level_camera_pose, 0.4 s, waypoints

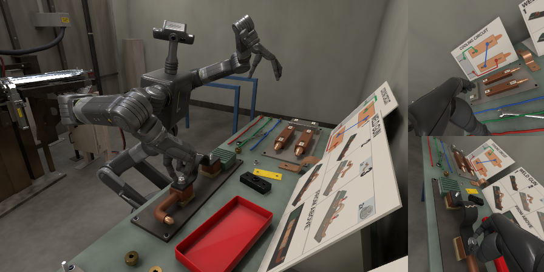R -58 356 532, 1 100 0, 98 -1 20, 5, tips 16 33 124, 16 60 125, 7 45 62, -10 43 56, -22 42 51. L 257 170 1019, 0 100 0, -96 0 28, 96, tips 15 12 123, 21 -106 124, 4 -106 125, -13 -107 122, -28 -104 102. Base. Camera 437, 0 40 92, 100 -1 0
R485589383501600500598499520005t500500500i500500500m500500500r500500500l500500500 L564542505500600500404500528096t500500500i500500500m500500500r500500500l500500500 B500500500

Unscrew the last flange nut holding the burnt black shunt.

R485589383500600500596500529009t500497500i500504500m500500501r500501500 L564543505
